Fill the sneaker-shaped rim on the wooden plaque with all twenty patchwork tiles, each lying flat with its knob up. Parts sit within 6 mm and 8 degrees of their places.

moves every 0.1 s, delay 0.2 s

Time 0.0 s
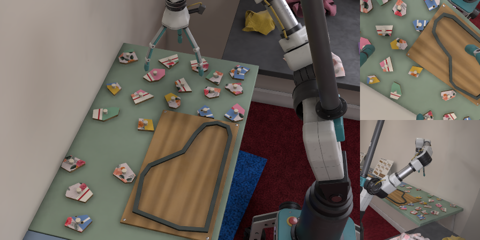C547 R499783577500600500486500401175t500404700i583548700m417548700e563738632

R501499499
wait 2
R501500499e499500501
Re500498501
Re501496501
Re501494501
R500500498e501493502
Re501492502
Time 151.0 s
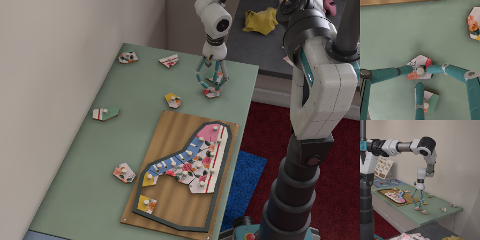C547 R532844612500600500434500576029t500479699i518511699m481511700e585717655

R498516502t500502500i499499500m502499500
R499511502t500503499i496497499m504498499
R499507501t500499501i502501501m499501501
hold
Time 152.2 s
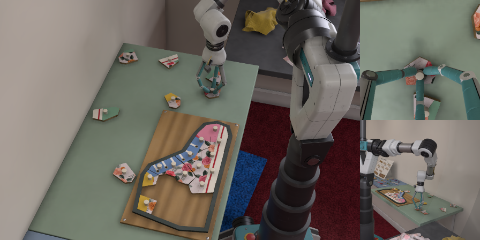C547 R532849612500600500435500576012t500488700i511506700m489506700e581720656

Rt500504498i495497498m505497498
Rt500507497i492495496m508495496
Ri492496496
hold
Rt500506498
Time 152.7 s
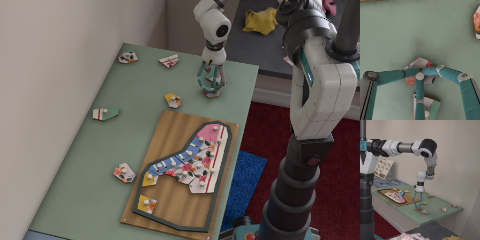C547 R532849612500600500435500576009t500489700i510505700m490506700e581720656

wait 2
R499491501
R499480500499501500500
R496472495499504500500
R493470487500509500500
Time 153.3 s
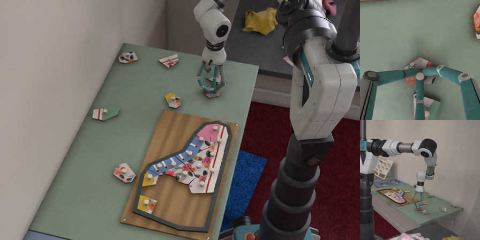C547 R532848612500600500435500576009t500489700i510506700m490506700e583718656

R487475471500517500500
R481481457500526500500
R475489442500534500500
R471494432500540500500
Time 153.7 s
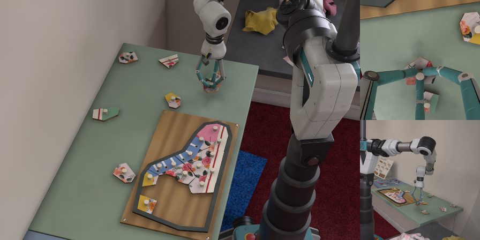C547 R529838606500600500445500583009t500489700i510506700m490506700e582719656

R469497426500543500500
R469498424500545500500
R469498424500546500500e418554473
R469499423500546500500e416551464
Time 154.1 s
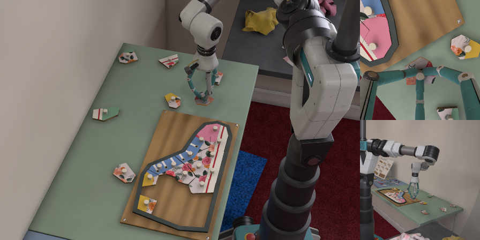C547 R519835580500600500493500600009t500489700i510506700m490506700e560736654

R468500424500545500500e417548453
R468501423500545501500e421546445
R469501423500545501500e427543437
R470502423499546501500e435540431
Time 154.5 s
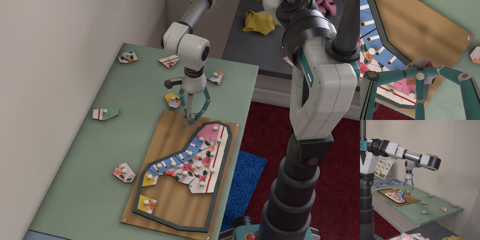C547 R509835557500600500539500592009t500489700i510506700m490506700e532753640

R470503423499546501500e441535426
R470504425499545500500e450533425
R472504431500541500500
R476505441500535500500
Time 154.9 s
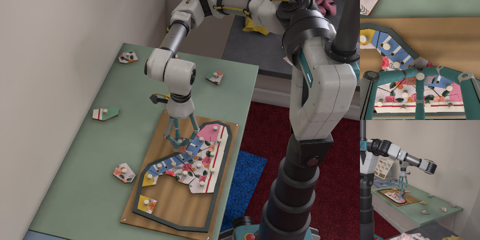C547 R499835531499600500580500560009t500489700i510506700m490506700e512766617

R483509457500526501500
R488515472499517501500
R494520486499509501500
R497522495
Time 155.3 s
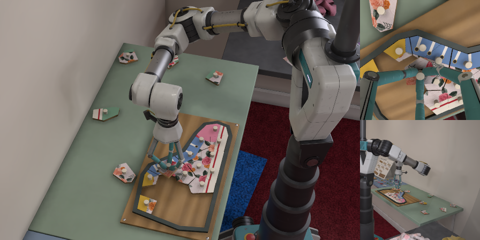C547 R491837512500600501597500525009t500489700i510506700m490506700e504772600

R498517500
hold
R498504501
hold
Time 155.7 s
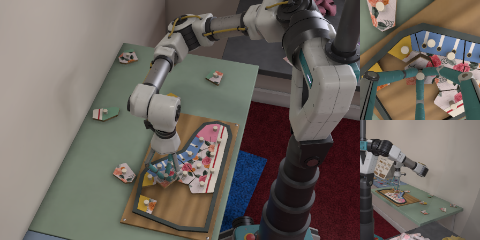C547 R491843509499600500598501519009t500489700i510506700m490506700e505775599

hold
R499504500
R499507500500499499500
R499510500
R499512501i493495497m508496497
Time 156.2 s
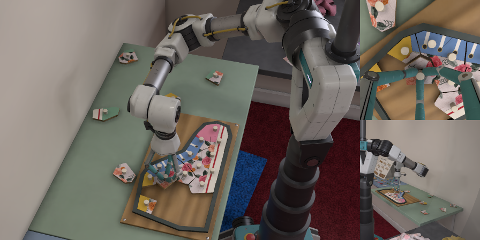C547 R490843509499600500598501520009t500489700i510506700m490506700e505775599

R500511502
R500509504
hold
R499504503t500504499i495496498m506497498
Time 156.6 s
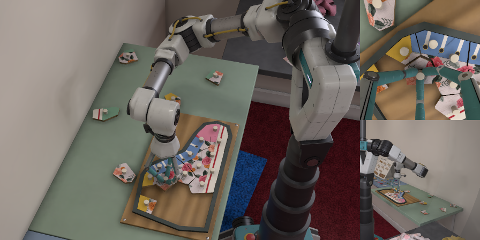C547 R491846509500600500598500520009t500489700i510505700m490506700e506776599

Rt500501499i498499499m502499499
Rt500499500i501500500m499500500
Rt500499500i501501500m499501500
Rt500498500i502501500m498501500
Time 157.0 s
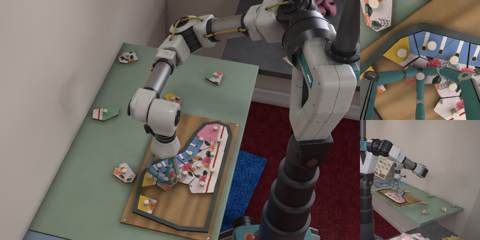C547 R491847510500600500598500520011t500489700i511506700m490506700e506777599

Rt500498500i502501500m498502500
Rt500495500i505503500m495503500
hold
Ri503502500
Rm499500500
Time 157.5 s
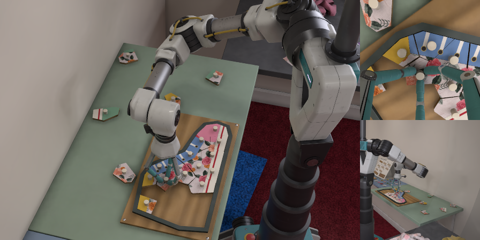C547 R491847510500600500598500520022t500483700i516509700m485509700e506777599

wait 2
R499492501t500497500i502502500m497501500
R498482501500499500500
R490475503500496500500
R479475507500490500500
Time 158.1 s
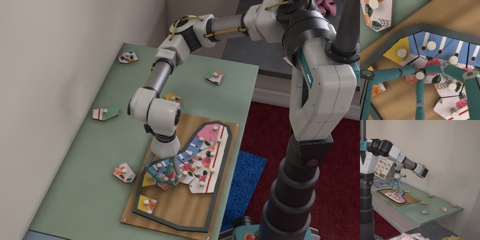C547 R491843510500600500598500521028t500480700i518511700m482510700e506776600

R458482513500479500500
R440490518500470499500
R429497521500464499500
R429501520500464500500
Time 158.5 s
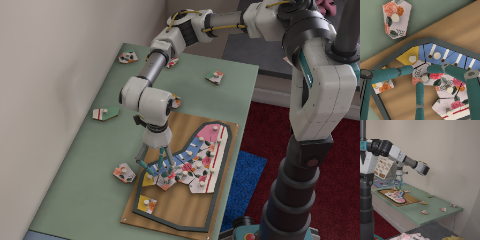C547 R480837513500600500592500540029t500479700i518511700m482510700e503769601

R443509517500471500500
R461516512499480501500
R478520507500489501500
R490518504500495501500
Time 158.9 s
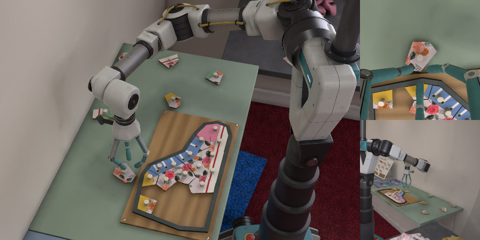C547 R460839519501600500572499569029t500479700i518511700m482510700e500765599

R496512502
R499507501
hold
hold
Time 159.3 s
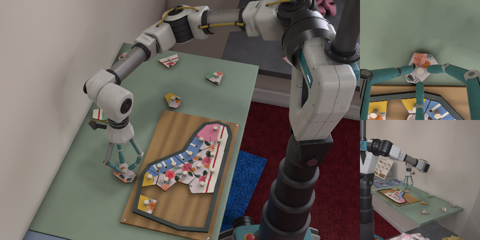C547 R457843520500600500569500572029t500479700i518511700m482510700e500766599

hold
R499508501
R499515501t500501500i499499500m501500500
R499518501t500506498i493496498m507496498
R498516501t500501500i499499500m501499500
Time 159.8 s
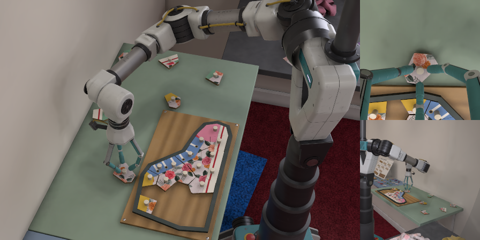C547 R458845520500600500569500572029t500480700i518511700m482510700e500767599

R498511501m501500500
R499507500t500498501i502501501m498501501
R499504500m499501500
hold
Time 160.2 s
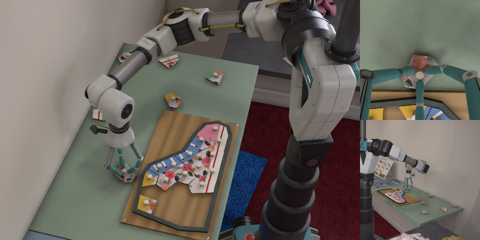C547 R457849520500600500569500572024t500481700i516509700m484509699e501768598

hold
Rt500506500i495497500m504498500
hold
Rt500506500i495497500m504498500
Rt500506500i495497500m504497500
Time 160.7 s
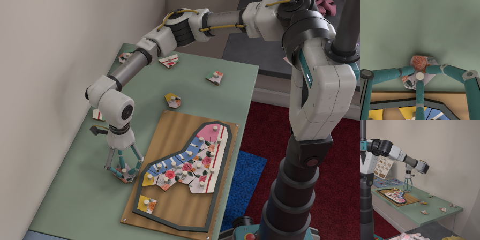C547 R457849520500600500569500572020t500484700i514508700m485509699e501768598

Rt500506500i495497500m504497500
Rt500501500i499499500m504497500
Rt500504498i494497497m505497498
Rt500506497i492495496m507496497
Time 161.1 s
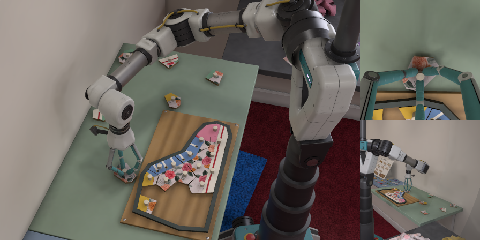C547 R457849520500600500569500572011t500490700i510506701m488507700e501768598

Rt500506498i493496497m506497497
Rt500504499i494497498m505497498
hold
hold
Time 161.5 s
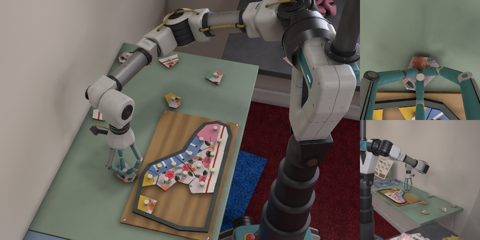C547 R457849520500600500569500572010t500490699i509506700m489507700e501768598

R499491501
R500480500
R503471499500505500500
R509471497500511500500t500505498i494496498m506497498
